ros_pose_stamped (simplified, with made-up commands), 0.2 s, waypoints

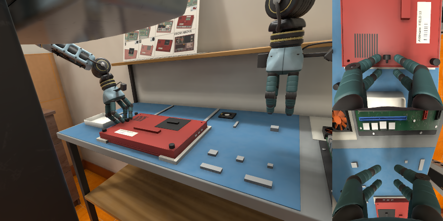R 368 -227 927, 0 0 -100, -100 0 0, 26, tips 19 -21 131, 19 21 131, -19 21 131, -19 -21 131. L 332 308 843, 0 -35 -94, -100 0 0, 25, tips 18 20 131, 19 -21 131, -19 -20 131, -19 20 131. Base. Camera -114 -250 1073, 76 57 -30, 57 -81 -11
right_pose: {position: {x: 0.3679, y: -0.2269, z: 0.9273}, orientation: {x: -0.706, y: 0.708, z: -0.001, w: 0.002}}
right_gripper: {position: 0.0258}
right_thumb: {thumb_x: 0.0186, thumb_y: -0.0208, thumb_z: 0.1313}
right_index: {index_x: 0.0186, index_y: 0.0212, index_z: 0.1314}
right_middle: {middle_x: -0.0186, middle_y: 0.0212, middle_z: 0.1314}
right_ring: {ring_x: -0.0186, ring_y: -0.0212, ring_z: 0.1314}
left_pose: {position: {x: 0.3319, y: 0.3075, z: 0.8433}, orientation: {x: 0.698, y: -0.694, z: 0.124, w: 0.126}}
left_gripper: {position: 0.0250}
left_thumb: {thumb_x: 0.0183, thumb_y: 0.0203, thumb_z: 0.1311}
left_index: {index_x: 0.0186, index_y: -0.0210, index_z: 0.1313}
left_middle: {middle_x: -0.0186, middle_y: -0.0204, middle_z: 0.1311}
left_ring: {ring_x: -0.0186, ring_y: 0.0203, ring_z: 0.1308}
base: {forward: 0.0000, left: 0.0000, turn_left: 0.000}

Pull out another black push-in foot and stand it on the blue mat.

right_pose: {position: {x: 0.3678, y: -0.2271, z: 0.9273}, orientation: {x: -0.706, y: 0.708, z: 0.000, w: 0.003}}
right_gripper: {position: 0.0261}
right_thumb: {thumb_x: 0.0186, thumb_y: -0.0210, thumb_z: 0.1313}
right_index: {index_x: 0.0186, index_y: 0.0215, index_z: 0.1315}
right_middle: {middle_x: -0.0186, middle_y: 0.0215, middle_z: 0.1315}
right_ring: {ring_x: -0.0186, ring_y: -0.0213, ring_z: 0.1315}
left_pose: {position: {x: 0.3321, y: 0.3070, z: 0.8489}, orientation: {x: 0.704, y: -0.700, z: 0.081, w: 0.086}}
left_gripper: {position: 0.0252}
left_thumb: {thumb_x: 0.0183, thumb_y: 0.0202, thumb_z: 0.1311}
left_index: {index_x: 0.0186, index_y: -0.0216, index_z: 0.1312}
left_middle: {middle_x: -0.0186, middle_y: -0.0205, middle_z: 0.1310}
left_ring: {ring_x: -0.0186, ring_y: 0.0197, ring_z: 0.1309}
base: {forward: -0.0001, left: 0.0000, turn_left: 0.000}
